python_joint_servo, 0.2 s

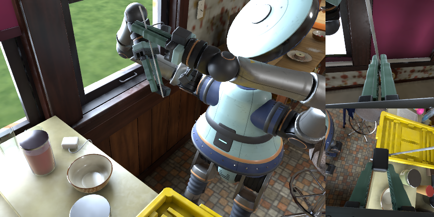R joints 129 56 -73 98 -47 94 -40, 347 -160 330, 22 59 -78, 93 11 35, 29. L joints 148 13 -112 77 61 20 99, 422 -162 539, 21 -96 20, 97 18 -19, 3. Torso joints 370. Camera 877 298 792, -61 -50 -61, -65 76 3
right.servo_j([2.259, 0.973, -1.270, 1.712, -0.813, 1.633, -0.694])
right.gripper.move(0.029)
left.servo_j([2.576, 0.235, -1.949, 1.341, 1.064, 0.349, 1.722])
left.gripper.move(0.003)
torso.move(0.370)

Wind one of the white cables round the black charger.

right.servo_j([2.291, 0.965, -1.288, 1.722, -0.783, 1.642, -0.694])
right.gripper.move(0.000)
left.servo_j([2.536, 0.213, -2.005, 1.270, 1.114, 0.362, 1.894])
left.gripper.move(0.006)
